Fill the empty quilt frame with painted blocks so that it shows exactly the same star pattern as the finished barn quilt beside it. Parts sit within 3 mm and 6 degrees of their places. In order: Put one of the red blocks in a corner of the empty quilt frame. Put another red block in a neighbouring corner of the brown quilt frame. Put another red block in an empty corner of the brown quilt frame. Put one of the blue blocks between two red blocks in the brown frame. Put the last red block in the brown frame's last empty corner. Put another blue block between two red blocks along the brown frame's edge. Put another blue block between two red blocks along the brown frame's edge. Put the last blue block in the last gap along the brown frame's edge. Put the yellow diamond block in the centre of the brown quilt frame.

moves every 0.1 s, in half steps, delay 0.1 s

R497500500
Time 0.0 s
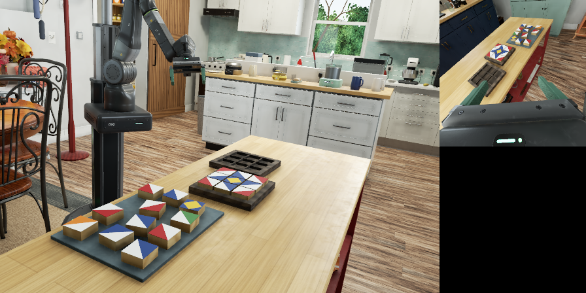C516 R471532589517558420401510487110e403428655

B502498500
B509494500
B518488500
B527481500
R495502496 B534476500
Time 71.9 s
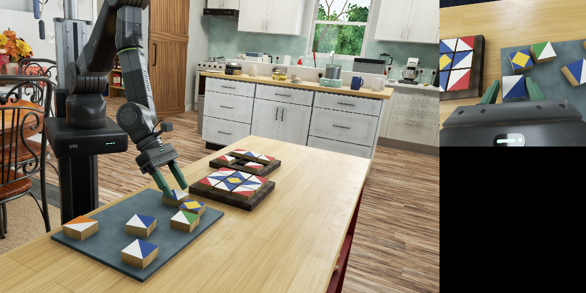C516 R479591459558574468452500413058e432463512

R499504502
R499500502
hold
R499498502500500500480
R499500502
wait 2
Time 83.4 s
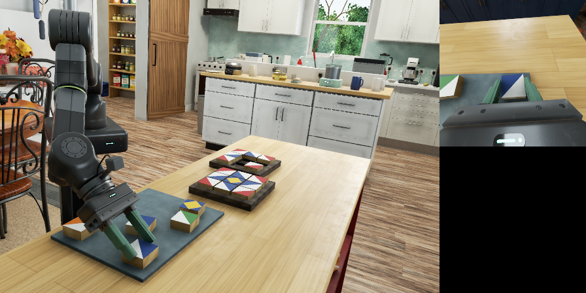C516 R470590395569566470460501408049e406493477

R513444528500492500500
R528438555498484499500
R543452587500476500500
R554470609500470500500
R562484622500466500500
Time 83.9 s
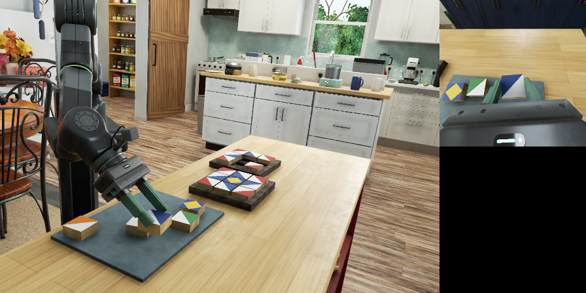C516 R479578411573566481475500403049e408480485

R562490622500464500500
R560492621500464500500
R560494621500466500500
R559496623500466500500
R559496623500466500500
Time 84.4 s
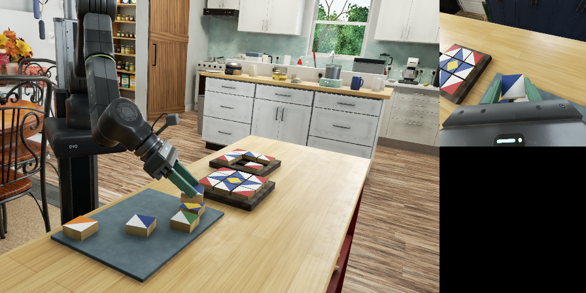C516 R495577443575566504506499400049e418472494

R557498621500466500500
R559500623501466498500
R558502620501466498500
R558502620502466501500
R557502619500466500500
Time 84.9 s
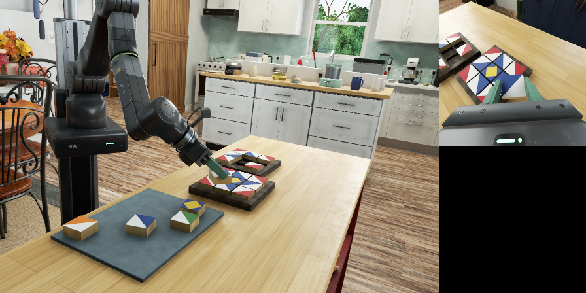C516 R512577479569566529539500408049e430470503

R557502619500466500500
R555504617500466500500
R555506617501466498500
R555506617501466498500
R555506617500466500500
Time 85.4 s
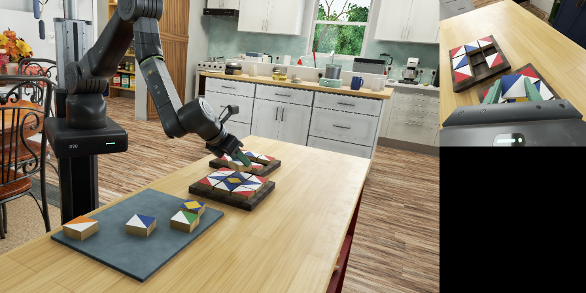C516 R528579510556566549566500425049e443472514

R554508616500468500500
R552510615501468498500
R550510608501470498500
R546510597500472500500
R533506572500480500500
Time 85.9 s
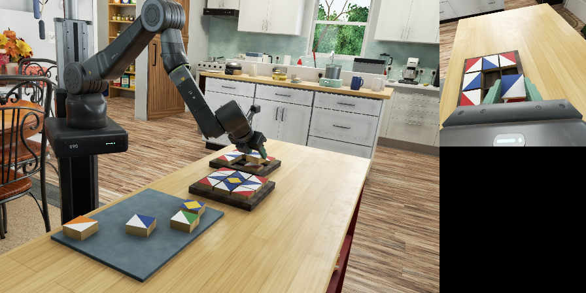C516 R542582538540567563584500446049e457479525

R520504546500486500500
R507500521
hold
R497498500
hold
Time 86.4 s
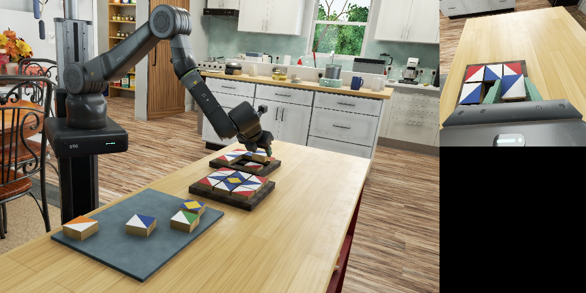C516 R544583542538566565586500449049e460481528

hold
hold
R496498499
R494498498
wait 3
R499508502
R499518502
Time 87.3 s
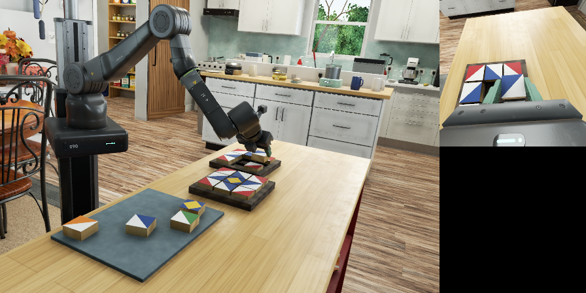C516 R543584542538566564586500449049e460482528

R499522502
R497520500
R497518500
R497514500
R498510499
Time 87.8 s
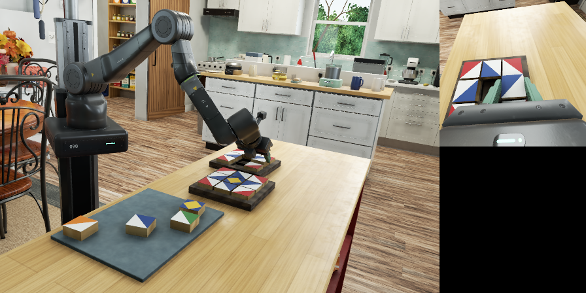C516 R543589542538566565586500449049e462485527

R497508500500500500510
R497504500500500500509
hold
hold
hold
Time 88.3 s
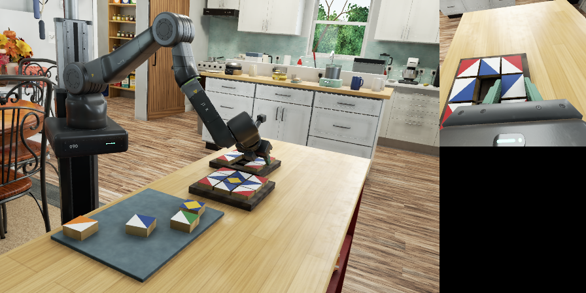C516 R543591542538566565586500449059e462486527

hold
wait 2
R497480500
R492462494500502500500
R474452465500512500500
R453456430500520500500
